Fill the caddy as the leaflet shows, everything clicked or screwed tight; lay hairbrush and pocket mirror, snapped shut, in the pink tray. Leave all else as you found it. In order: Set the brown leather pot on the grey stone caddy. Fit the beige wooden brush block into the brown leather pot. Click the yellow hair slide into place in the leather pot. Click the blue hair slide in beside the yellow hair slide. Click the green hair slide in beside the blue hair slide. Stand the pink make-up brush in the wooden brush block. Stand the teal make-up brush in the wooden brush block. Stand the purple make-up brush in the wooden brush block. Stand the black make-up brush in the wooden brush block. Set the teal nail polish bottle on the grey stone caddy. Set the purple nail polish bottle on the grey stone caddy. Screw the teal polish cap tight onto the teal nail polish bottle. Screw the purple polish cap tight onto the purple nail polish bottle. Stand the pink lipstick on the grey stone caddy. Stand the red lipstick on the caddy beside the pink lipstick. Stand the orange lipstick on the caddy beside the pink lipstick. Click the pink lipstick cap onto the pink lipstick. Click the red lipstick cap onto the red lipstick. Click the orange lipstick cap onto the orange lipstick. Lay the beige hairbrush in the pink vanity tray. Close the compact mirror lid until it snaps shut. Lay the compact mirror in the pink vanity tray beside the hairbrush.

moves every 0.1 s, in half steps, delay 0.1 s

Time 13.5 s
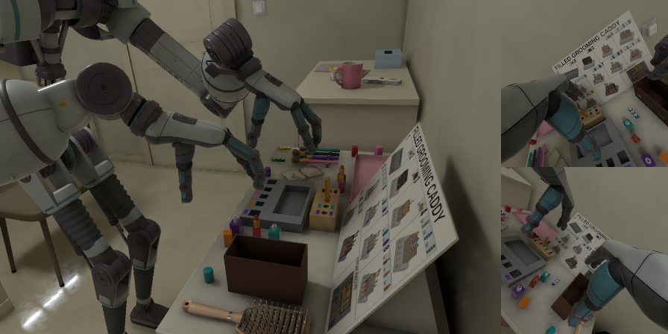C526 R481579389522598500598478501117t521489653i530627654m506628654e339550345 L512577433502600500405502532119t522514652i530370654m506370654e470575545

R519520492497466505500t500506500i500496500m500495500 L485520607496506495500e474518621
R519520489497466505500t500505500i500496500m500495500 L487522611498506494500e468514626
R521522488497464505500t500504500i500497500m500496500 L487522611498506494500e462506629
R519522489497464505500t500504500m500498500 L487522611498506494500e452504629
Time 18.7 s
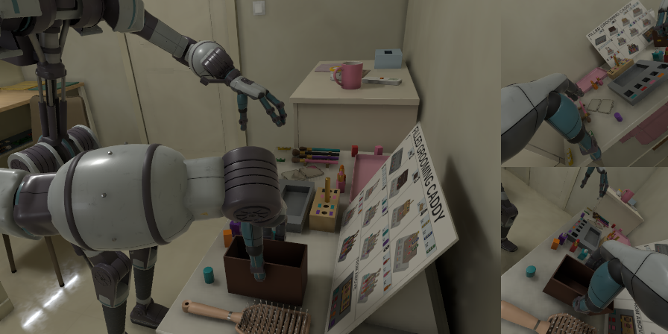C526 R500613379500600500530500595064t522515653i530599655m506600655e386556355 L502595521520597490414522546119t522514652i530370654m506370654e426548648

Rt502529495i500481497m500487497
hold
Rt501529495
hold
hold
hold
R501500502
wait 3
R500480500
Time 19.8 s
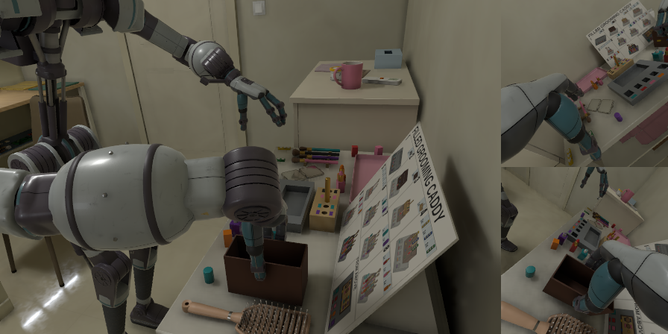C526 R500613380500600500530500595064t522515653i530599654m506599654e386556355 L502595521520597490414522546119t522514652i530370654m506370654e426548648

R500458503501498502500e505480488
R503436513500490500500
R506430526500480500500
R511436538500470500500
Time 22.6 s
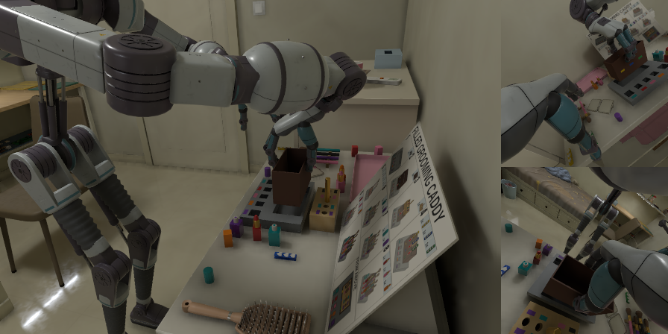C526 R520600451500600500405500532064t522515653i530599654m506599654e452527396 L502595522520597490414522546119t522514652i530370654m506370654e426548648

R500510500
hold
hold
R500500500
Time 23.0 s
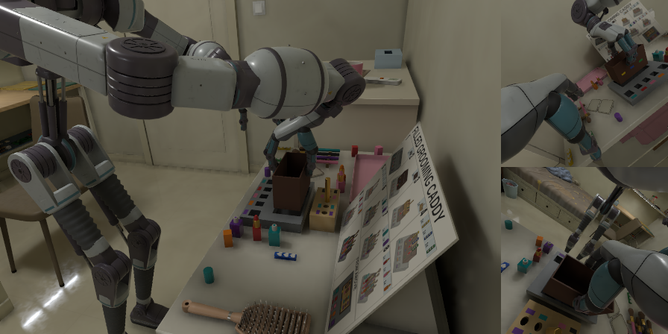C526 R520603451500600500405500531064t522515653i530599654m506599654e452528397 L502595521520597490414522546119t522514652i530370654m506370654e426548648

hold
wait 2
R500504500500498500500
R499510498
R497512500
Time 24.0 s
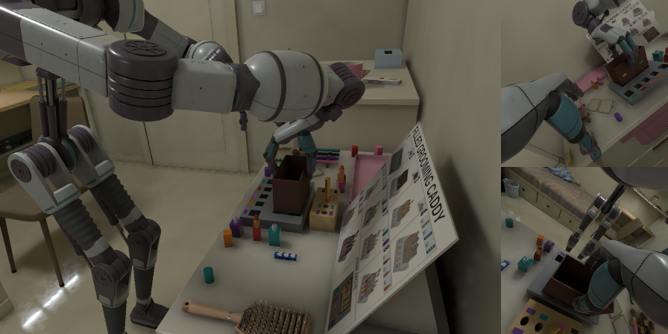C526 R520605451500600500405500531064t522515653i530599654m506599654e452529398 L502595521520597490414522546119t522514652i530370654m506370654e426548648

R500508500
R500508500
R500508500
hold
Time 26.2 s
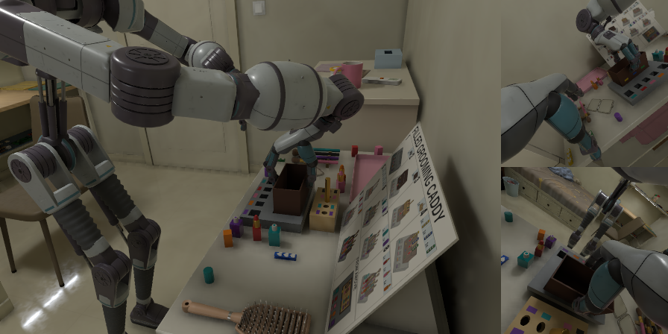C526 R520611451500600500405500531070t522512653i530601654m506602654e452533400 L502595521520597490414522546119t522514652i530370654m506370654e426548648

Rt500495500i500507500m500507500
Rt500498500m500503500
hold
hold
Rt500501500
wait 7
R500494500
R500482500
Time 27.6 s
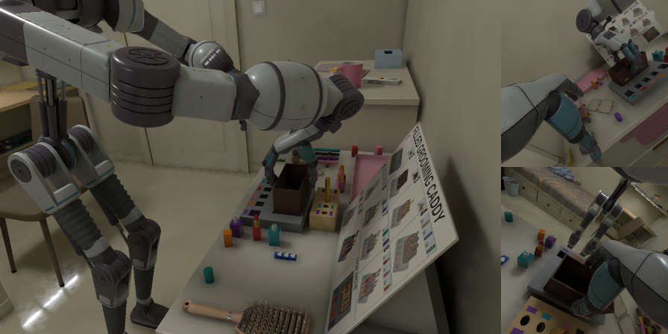C526 R520611451500600500405500531082t521507653i530609654m506609654e452533400 L502595521520597490414522546119t522514652i530370654m506370654e426548648

R500468500
R500458500e502476487
R500458500
R500460500
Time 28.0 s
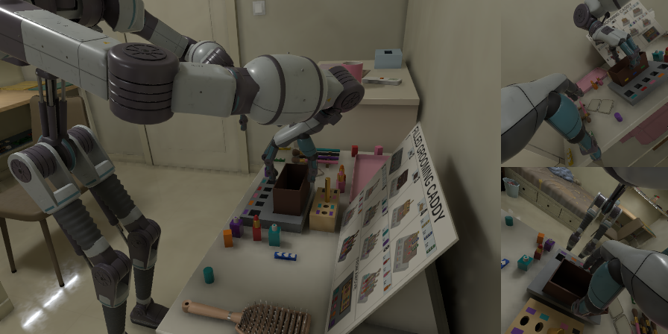C526 R520606451500600500405500531082t521507653i530609654m506609654e452530398 L502595521520597490414522546119t522514652i530370654m506370654e426548648

R500472500
R502484499
R500496500
hold
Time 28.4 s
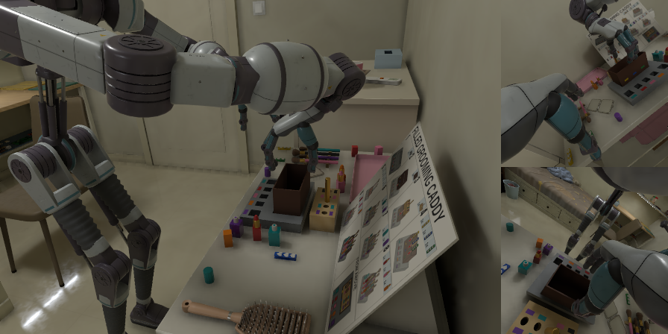C526 R520600451500600500405500531082t521507653i530609654m506609654e452527396 L502595521520597490414522546119t522514652i530370654m506370654e426548648

hold
Rt500499500i500501500m500499500
Rt500495501i498506501m500486498
Rt500488500i495512500m501458476
Rt500484499i493516499m502452454
Rt500486498i494511498m502466451
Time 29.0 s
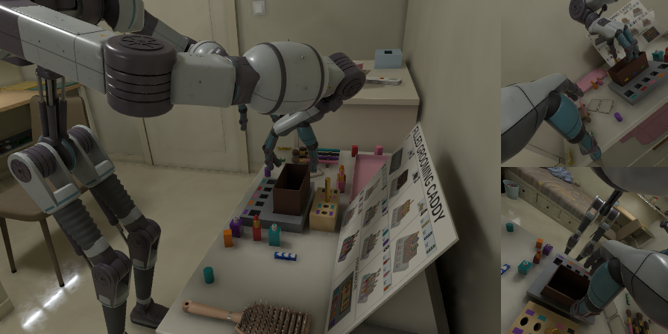C526 R520600451500600500405500531081t521501654i527617655m506588647e452527396 L502595521520597490414522546119t522514652i530370654m506370654e426548648

Ri497507498
Rm501496488
Rm501499493
Rt500499500m500501494
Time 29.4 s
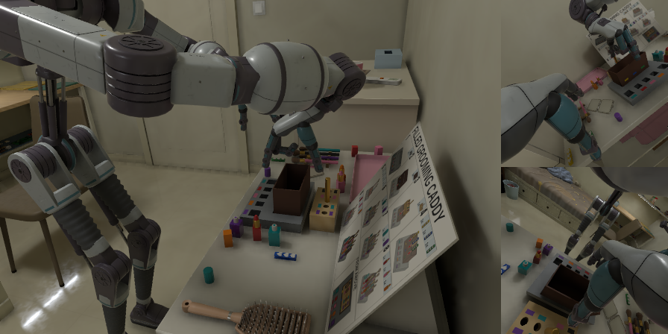C526 R520600451500600500405500531084t521487652i522629653m508554599e452527396 L502595521520597490414522546119t522514652i530370654m506370654e426548648

Rm500501496
R502498499t500507501i499491502
R506494498t500511501i499488502
R510488494t500512501i500486501
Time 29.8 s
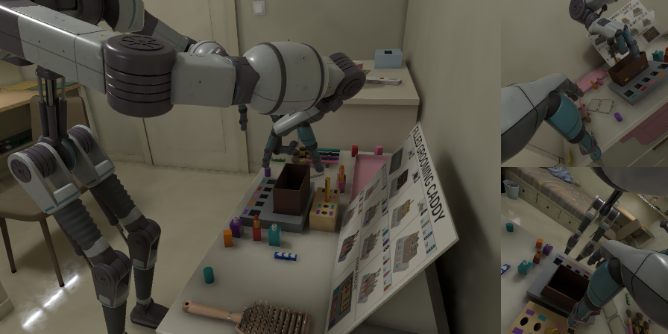C526 R520599451500600500405500531082t521488652i522627653m509555593e452527396 L502595521520597490414522546119t522514652i530370654m506370654e426548648

R515486493t500511500i500489500
R515486493t500510500i500490500
R515488493t500510500i500490500e510480505
R515488493t500511500i500490500e512474505
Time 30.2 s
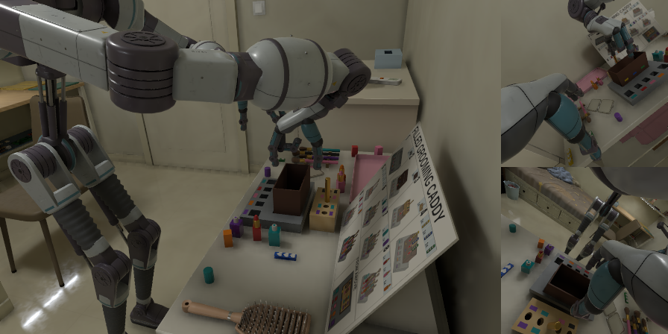C526 R523597449500600500405500531056t521505653i521608655m509555593e454525398 L502595521520597490414522546119t522514652i530370654m506370654e426548648

R519488489t500511500i500490500e513472510
R522492489t500511500i500490500e513478515
R525494486t500510500i501489500e513484518
R524496488t500509500i501489500
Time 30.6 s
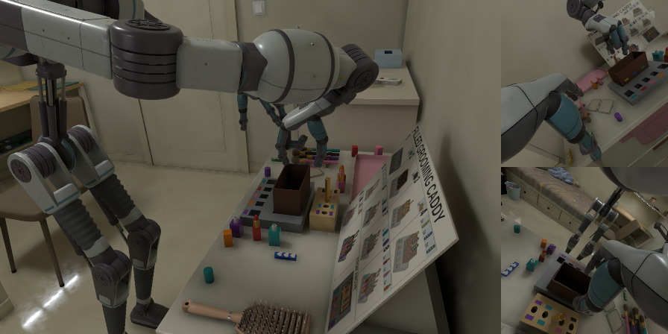C526 R527594447500600500405500531035t521519653i521595655m509555593e456520401 L502595521520597490414522546119t522514652i530370654m506370654e426548648

R524496488t500509500i500495500
R525494489t500509500i500496500
R522496489t500501500i500496500
R519498489t501509498i502486498m500500497
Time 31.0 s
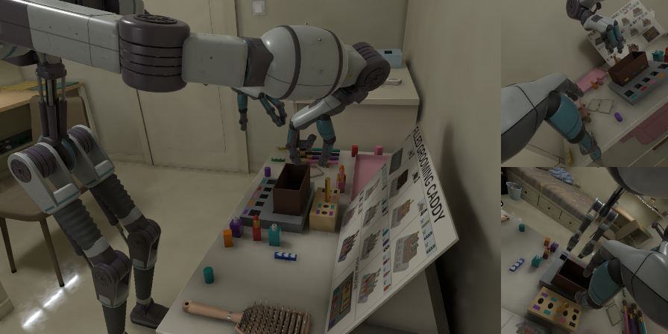C526 R531594445500600501405499531022t521529653i522587655m509554593e458519404 L502595521520597490414522546119t522514652i530370654m506370654e426548648

R521500490t500501500i500498500m500500501
R521500490t500505499i500497499m500500501
R519500489t499498501i499506501
R518500490
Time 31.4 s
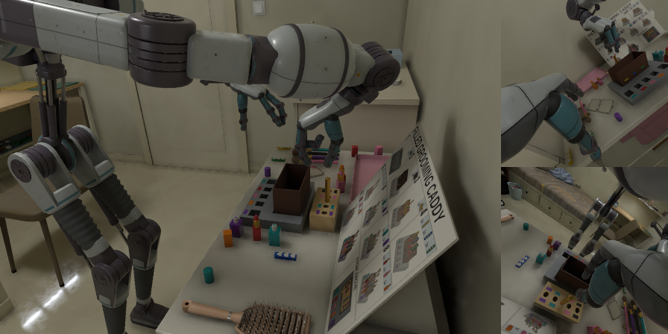C526 R536594443500600501405499531014t522533653i523581654m509554593e460519409 L502595521520597490414522546119t522514652i530370654m506370654e426548648

R516500491
R515500493i500501500
R513500494
R513500494
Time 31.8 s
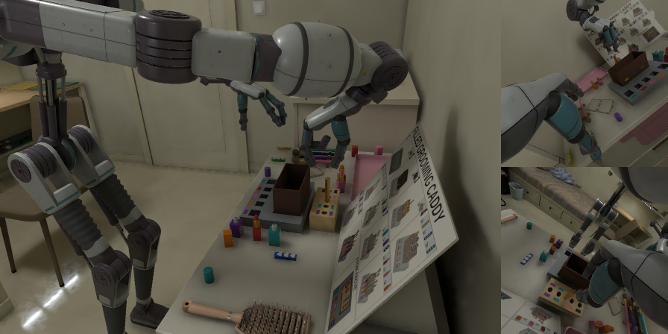C526 R539594441500600501405499531018t521531653i523584655m509555593e462518414 L502595521520597490414522546119t522514652i530370654m506370654e426548648

R512500495
R510500497
R507500496
R505500496
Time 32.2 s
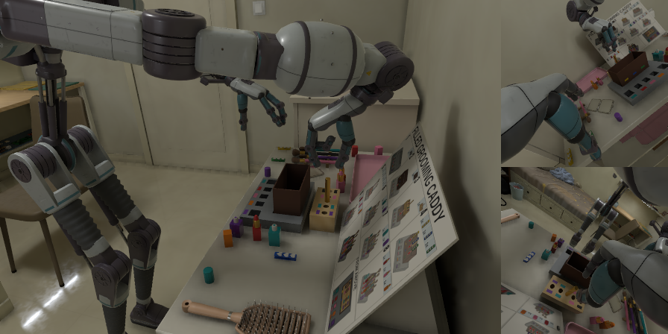C526 R541594440500600501405500531018t521531653i523584655m509555593e463518418 L502595521520597490414522546119t522514652i530370654m506370654e426548648

hold
hold
R500504500
R498518501
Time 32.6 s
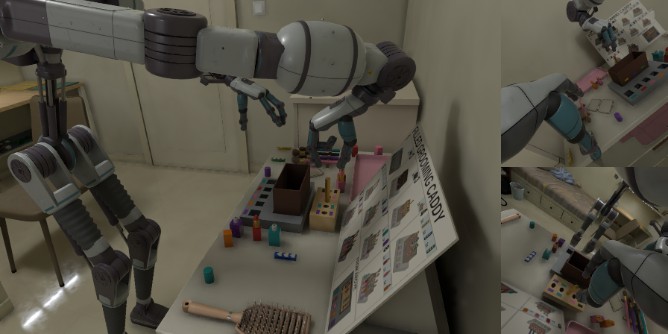C526 R542594439500600500405500531018t521531653i523584655m509555593e464517419 L502595521520597490414522546119t522514652i530370654m506370654e426548648

R498536501
R497544500
R500542500
R500534500
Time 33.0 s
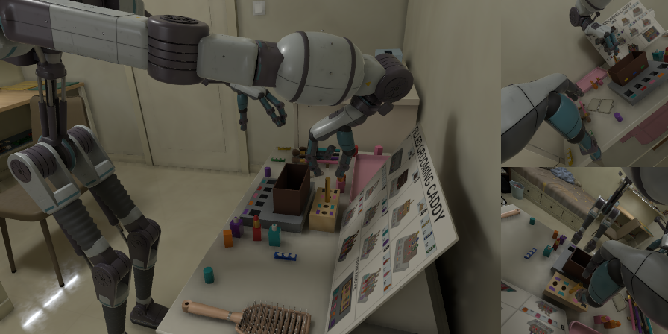C526 R542602439500600500405500531018t521531653i523584655m509555593e464522423 L502595521520597490414522546119t522514652i530370654m506370654e426548648

R500528500
R502514499
hold
hold
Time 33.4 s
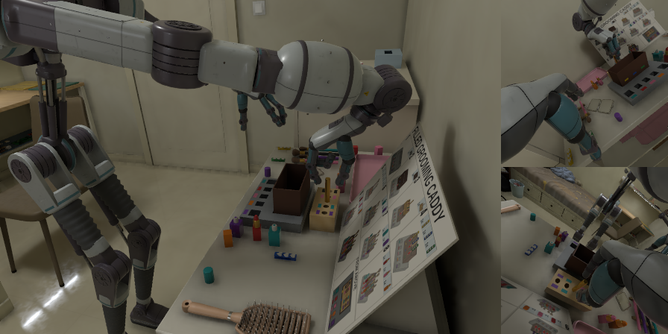C526 R542606439500600500405500531018t521531653i523584655m509555593e464523426 L502595521520597490414522546119t522514652i530370654m506370654e426548648

hold
Rt500505500i500497500
Rt500506500i500496500
Rt500506500i500496500
Rt500505500i500496500
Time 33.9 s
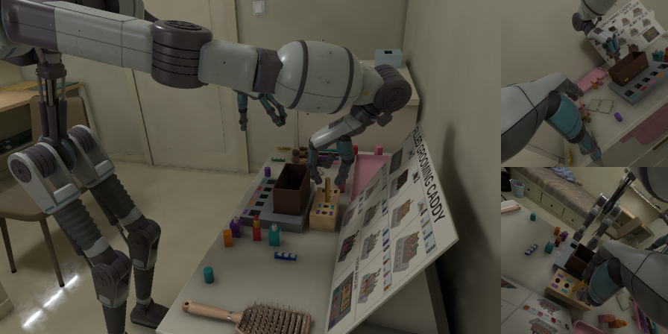C526 R542606439500600500405500531013t521535653i523582655m509554593e464523426 L502595521520597490414522546119t522514652i530370654m506370654e426548648

Rt500505500i500496500
Rt500505500i500496500
Rt500505500i501495500
Rt500505500i501495500
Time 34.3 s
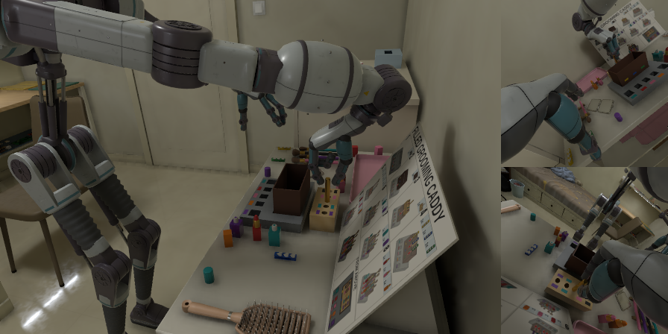C526 R542605439500600500405500531004t521541653i523577655m509555593e464523426 L502595521520597490414522546119t522514652i530370654m506370654e426548648

Rt500505500i501495500
Rt500503499i500498499
Rt501507497i501493497m500500497
Rt501512496i502488496m500499496
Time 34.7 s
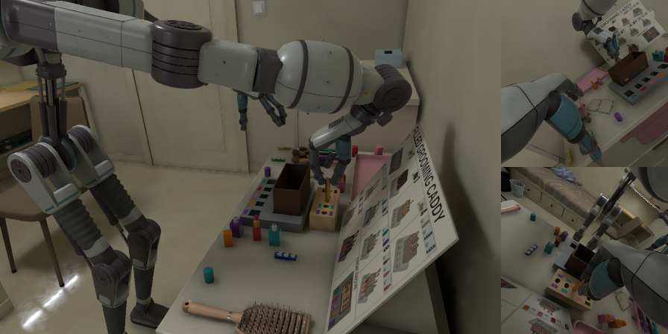C526 R542605439500600500405500531000t521544654i524574655m509555593e464523426 L502595521520597490414522546119t522514652i530370654m506370654e426548648

Rt501512496i502488496m500500496
Rt501512496m500500496
Rm500500496
Rm500500496
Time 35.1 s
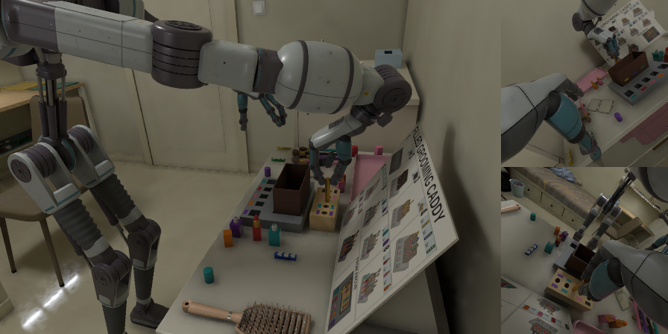C526 R542606439500600500405500531000t521545653i524573654m509554587e464523426 L502595521520597490414522546119t522514652i530370654m506370654e426548648

Rm500500496
R500488500
R500470500m500500496e499480474
R500444500e498466460
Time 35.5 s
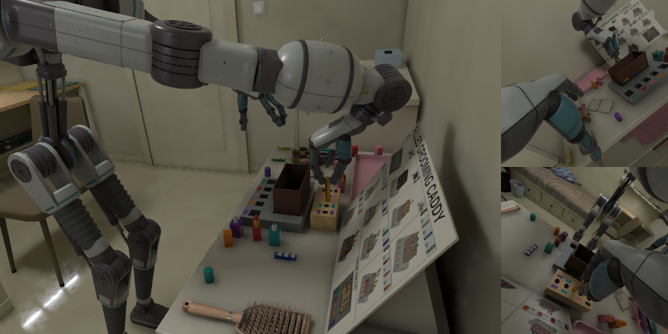C526 R542604439500600500405500531000t521546653i524573654m509554583e464523426 L502595521520597490414522546119t522514652i530370654m506370654e426548648

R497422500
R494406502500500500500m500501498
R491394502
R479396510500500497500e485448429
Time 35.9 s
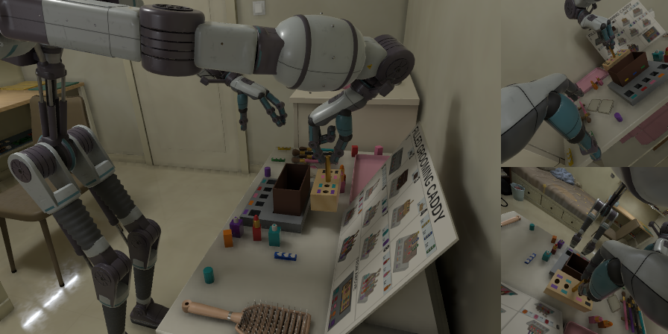C526 R541588440501600499405501531000t521546653i524573654m509555579e463516416 L502595521520597490414522546119t522514652i530370654m506370654e426548648

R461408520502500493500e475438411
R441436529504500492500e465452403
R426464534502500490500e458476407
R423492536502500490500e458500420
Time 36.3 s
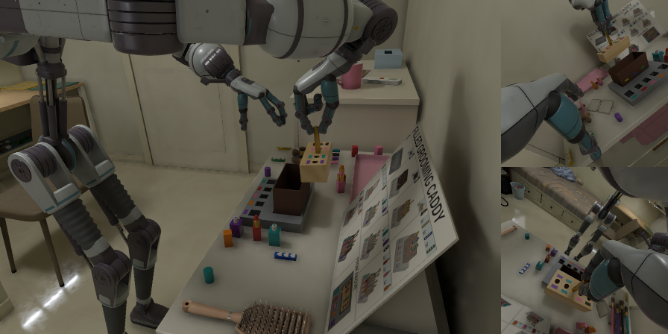C526 R533571444507600499405507530000t521546653i524573654m509556579e458504399 L502595521520597489414522546119t522514652i530370654m506370654e426548648

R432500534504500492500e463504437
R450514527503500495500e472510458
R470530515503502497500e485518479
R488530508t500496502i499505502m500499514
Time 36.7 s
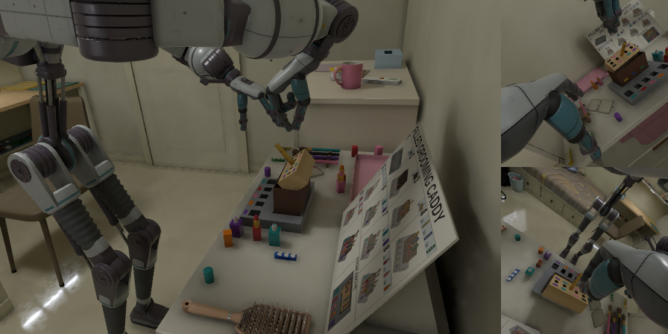C526 R520572450513599499406513530000t522551651i525567653m509556579e451504385 L502595521520597490414522546119t522514652i530370654m506370654e426548648

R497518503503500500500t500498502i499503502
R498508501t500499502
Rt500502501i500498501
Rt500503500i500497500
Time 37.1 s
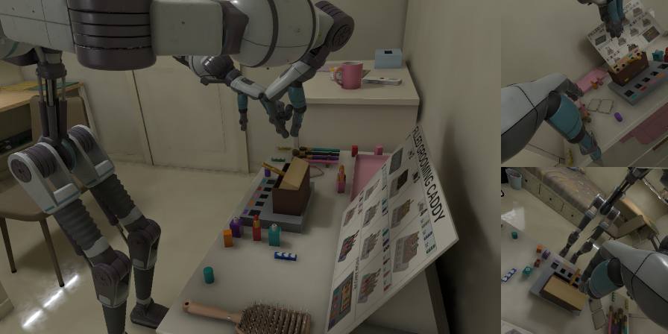C526 R519576450514599500406513531000t521549653i524571655m509554592e450507384 L502595521520597490414522546119t522514652i530370654m506370654e426548648

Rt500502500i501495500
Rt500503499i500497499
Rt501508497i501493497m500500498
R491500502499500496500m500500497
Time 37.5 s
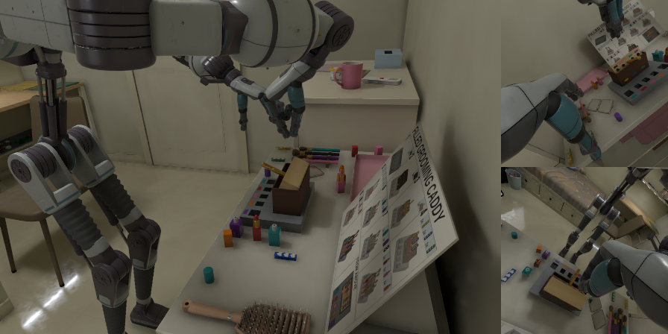C526 R519576451513599500406513531000t521551653i525568655m509555592e450507384 L502595521520597490414522546119t522514652i530370654m506370654e426548648

R469500510497500490500t500498499i500501499m500500499
R445500518492500481500t500486501i499511501m500500502
R426502524490502472500t500480501i498517501e461486444
R415504527488502468500i498513501e458484444
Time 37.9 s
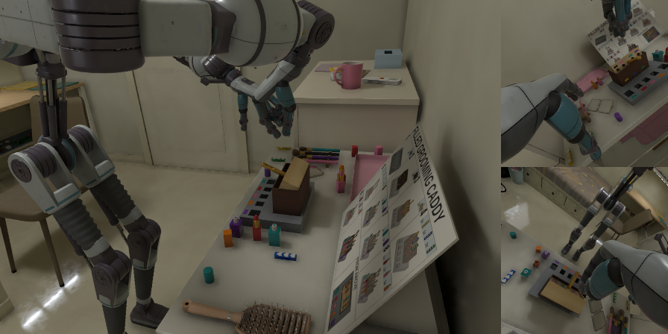C526 R512576453523597496408523530000t521544653i524574655m509554592e446506379 L502595521520597490414522546119t522514652i530370654m506370654e426548648

R415510527489500465500e461488451
R424516525489500465500e468494462
R437522522489502465500e477498475
R449526520489502465500
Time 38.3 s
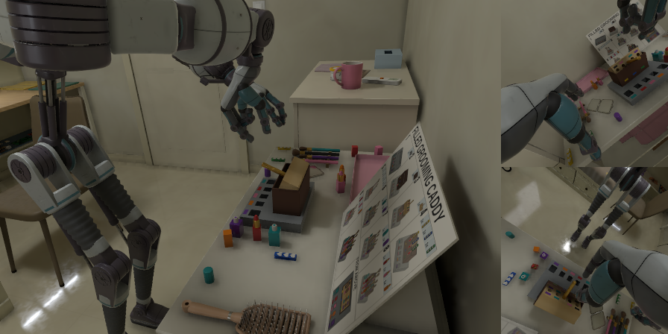C526 R497578458547587487417549528017t521532654i523584655m509555593e439504369 L502595521520597489414522546119t522514652i530370654m506370654e426548648

R459532514486500465500
R469538510486500465500
R482540507487500463500
R491544505490502467500
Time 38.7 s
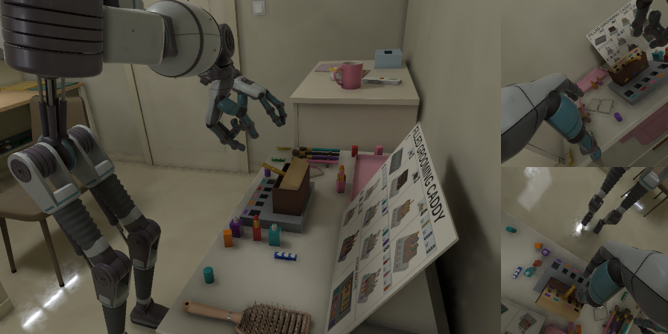C526 R490584460568570479434571522017t521532654i523584655m509555593e437505368 L502595521520597490414522546119t522514652i530370654m506370654e426548648

R500544500490502469500
R509542498490500472500
R513540497489500475500
R513536497492500478500
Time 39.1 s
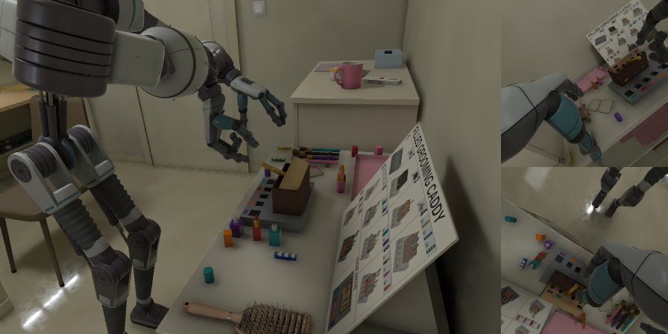C526 R492592460581552474451585517017t521532654i523584655m509555593e437512370 L502595521520597490414522546119t522514652i530370654m506370654e426548648

R513530497493500482500
R509522495495500488500
R505514496498500494500
hold
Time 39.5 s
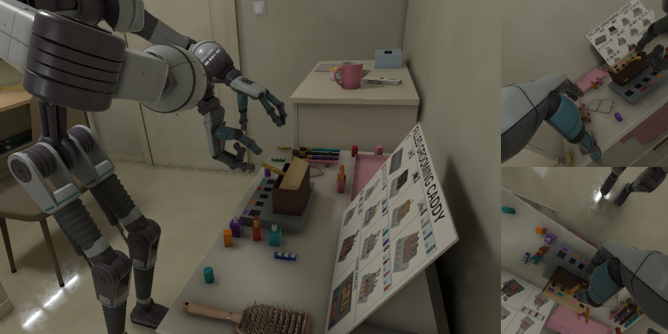C526 R494597460586542472461591514017t521532654i523584655m509555593e438517372 L502595521520597490414522546119t522514652i530370654m506370654e426548648

R500502500499500498500
hold
hold
hold
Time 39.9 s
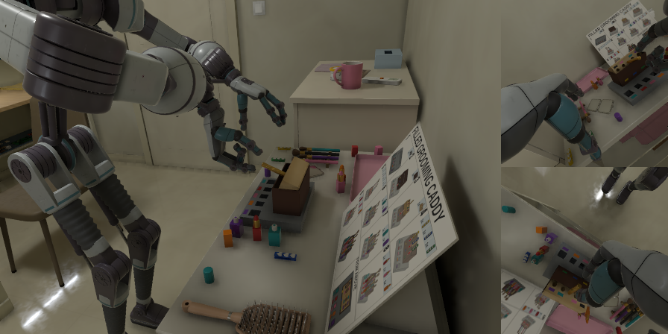C526 R494597460587540472462591513017t521532654i523584655m509555593e438518372 L502595521520597490414522546119t522514652i530370654m506370654e426548648

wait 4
R512506495
R522510492501500502500
R528514490
R526512491e503496503
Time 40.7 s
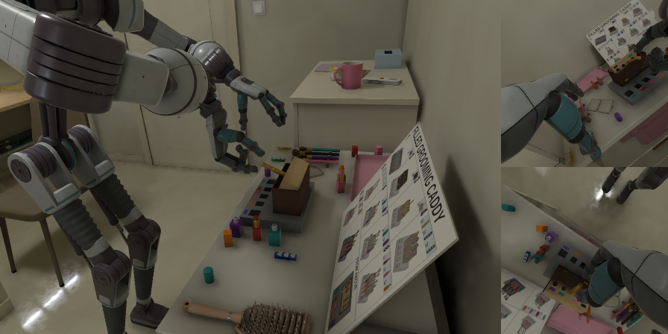C526 R496599459587541471461591514017t521532654i523584655m509555593e438518372 L502595522520597490414522546119t522514652i530370654m506370654e426548648

R523512491e504496505
R519508494500500500500
R510506497
hold
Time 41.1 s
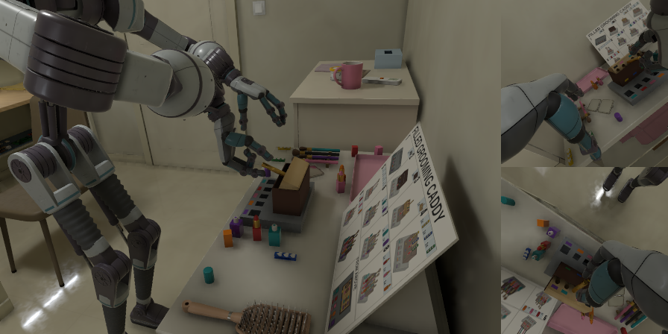C526 R501601457586541471461591514017t521532654i523584655m509555593e438517372 L502595521520597490414522546119t522514652i530370654m506370654e426548648

hold
hold
Rt500505500i501494500
Rt500507500i501493500
Ri501493500
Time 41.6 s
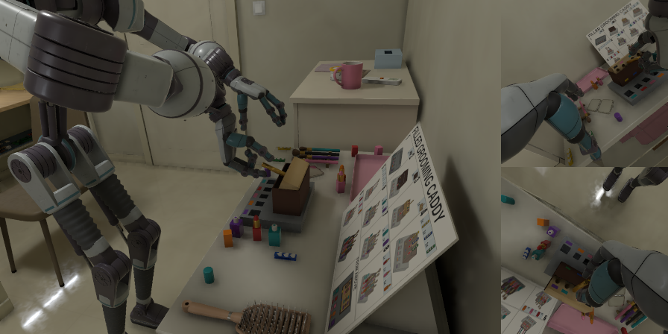C526 R501601457586541472461591514013t522534654i523581655m509555593e438517372 L502595521520597490414522546119t522514652i530370654m506370654e426548648

Rt500506500i501493500
Rt500505500i501493500
Rt500505500i501493500
Rt499505500i500496500
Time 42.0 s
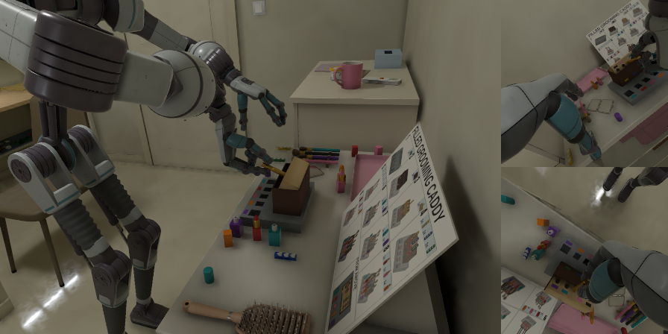C526 R501601457586541472461591514003t522541654i524573656m509555593e438517372 L502595521520597490414522546119t522514652i530370654m506370654e426548648

Rt500504499i501494498
Rt501510497i502488496m500500497
Rt502515494i503483493m500499496
Rt502517494i503482493m500500496
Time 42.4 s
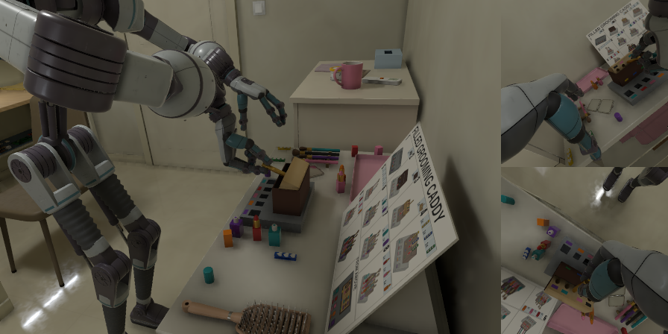C526 R501601457586541472461591514000t522543653i524571655m509554590e438517372 L502595521520597490414522546119t522514652i530370654m506370654e426548648

Rm500500496
Rm500500496
Rm500500496
hold
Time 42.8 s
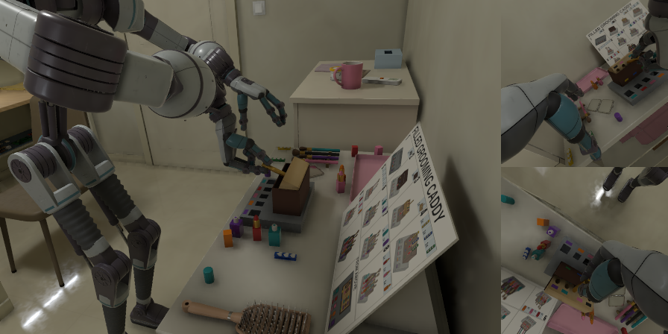C526 R502601457586542472461591514000t522543653i525570655m509554585e438517372 L502595521520597490414522546119t522514652i530370654m506370654e426548648

R500494500t502516495m500500496
R502484499
R505476496500500503500m500500496
R507470496501500507500
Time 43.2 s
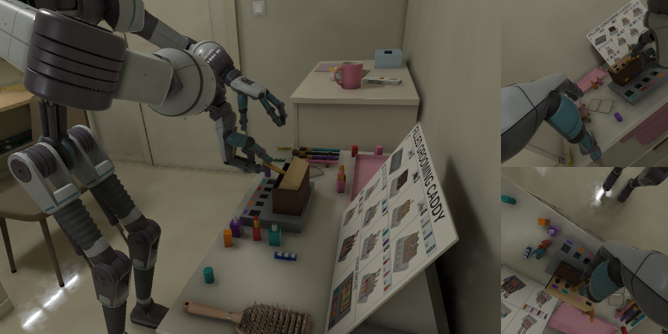C526 R502600457586542472461591514000t521543653i525570655m509555581e438517372 L502595521520597490414522546119t522514652i530370654m506370654e426548648

R507468496502500509500m500501498
R509470498503500510500
R507474496505500512500
R509476498503500510500
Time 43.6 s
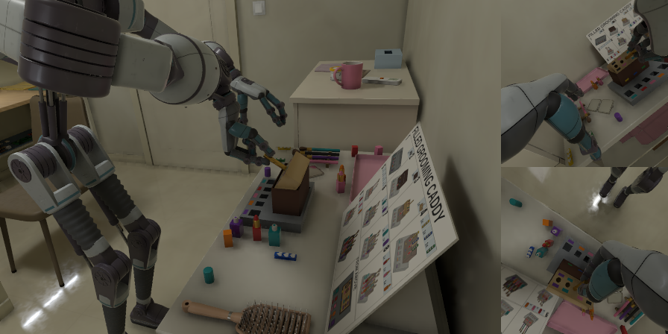C526 R503594456583548473454588515000t522543653i525570655m509555579e438512371 L502595521520597490414522546119t522514652i530370654m506370654e426548648

R506484498501500507500
hold
hold
R498498501
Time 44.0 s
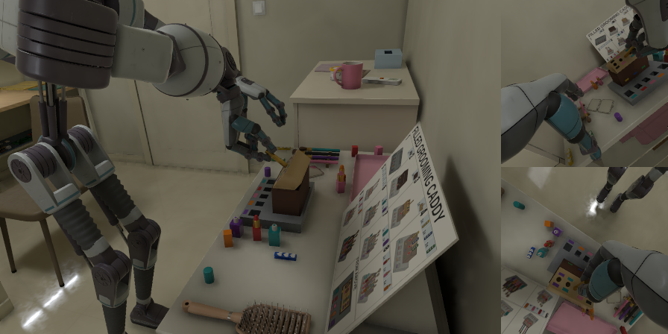C526 R504592456581552473450585516000t522543653i525570655m509556579e439509370 L502595521520597490414522546119t522514652i530370654m506370654e426548648

hold
R504490499503500503500
R510476497506498510500
R518466493507498518500
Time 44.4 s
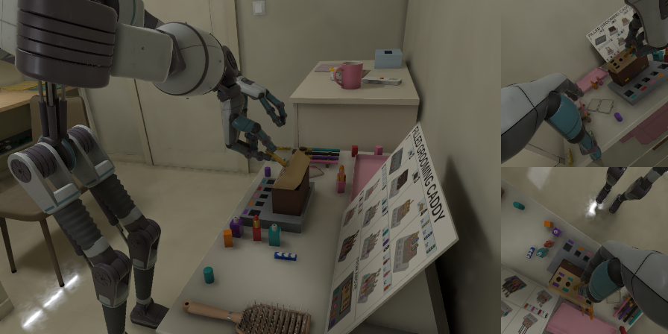C526 R505590455579556475447583518000t521542653i525570655m509556579e438508370 L502595521520597490414522546119t522514652i530370654m506370654e426548648

R519464492508500525500
R522466492509500529500
R523466493510500531500
R523470493510500531500e511480509
